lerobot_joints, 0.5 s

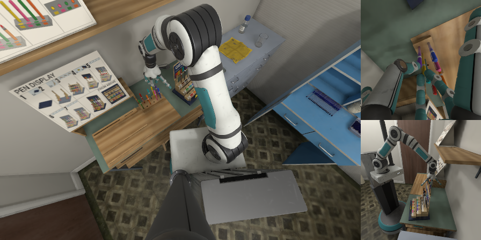R joints -29 36 94 6 50 -108, 549 299 1029, -5 7 -100, -69 72 8, 15, tips 0 -15 147, 112 -36 130, 9 12 147, -9 12 146, -113 -37 129. Torso joints 786. Base. Camera -1 183 1705, 36 -4 -93, -11 -99 0
{"j1.pos": -29.3, "j2.pos": 36.1, "j3.pos": 94.4, "j4.pos": 6.1, "j5.pos": 50.1, "j6.pos": -108.3, "grip.pos": 9, "thumb_x.pos": 0.0, "thumb_y.pos": -15.5, "thumb_z.pos": 146.9, "index_x.pos": 111.6, "index_y.pos": -36.4, "index_z.pos": 130.4, "middle_x.pos": 9.1, "middle_y.pos": 12.2, "middle_z.pos": 147.1, "ring_x.pos": -9.5, "ring_y.pos": 12.2, "ring_z.pos": 146.5, "little_x.pos": -112.6, "little_y.pos": -36.8, "little_z.pos": 129.3, "t1.pos": 785.7, "forward.pos": 0.0, "left.pos": 0.0, "turn_left.pos": 0.0}

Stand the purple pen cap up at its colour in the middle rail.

{"j1.pos": -29.2, "j2.pos": 36.8, "j3.pos": 94.5, "j4.pos": 6.3, "j5.pos": 49.1, "j6.pos": -108.5, "grip.pos": 10, "thumb_x.pos": 0.0, "thumb_y.pos": -15.5, "thumb_z.pos": 146.9, "index_x.pos": 112.7, "index_y.pos": -36.5, "index_z.pos": 129.2, "middle_x.pos": 9.2, "middle_y.pos": 12.3, "middle_z.pos": 147.1, "ring_x.pos": -9.7, "ring_y.pos": 12.1, "ring_z.pos": 146.6, "little_x.pos": -113.8, "little_y.pos": -37.3, "little_z.pos": 128.0, "t1.pos": 785.6, "forward.pos": 0.0, "left.pos": 0.1, "turn_left.pos": 0.0}
